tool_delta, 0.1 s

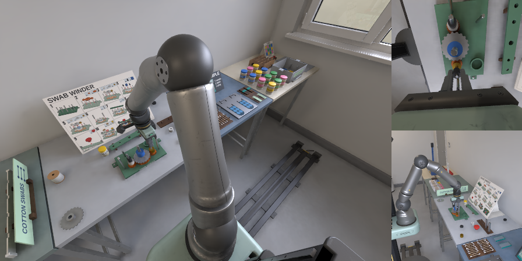R -219 582 462, 0 100 0, -63 0 77, 17. Base. Camera 675, 0 73 68, 100 0 0

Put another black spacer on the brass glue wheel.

R500500521500500500493
